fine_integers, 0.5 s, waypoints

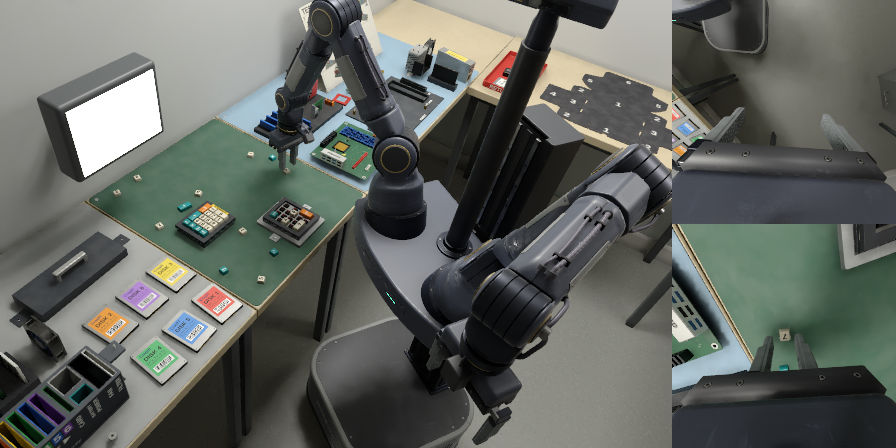R 210 -504 40, 0 1 -100, 95 32 0, 30. L 326 412 358, 0 0 -100, 0 100 0, 110. Base. Camera 707 623 1054, -37 -60 -71, -90 42 11
20978,-50363,3993,-18286,-25494,-102,3037,32643,41155,35781,0,-31395,10,11000,0,0,0

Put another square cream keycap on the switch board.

21159,-50447,1593,-18287,-25495,-103,3037,32620,41173,35790,7,-31404,13,11000,-28,-2,2
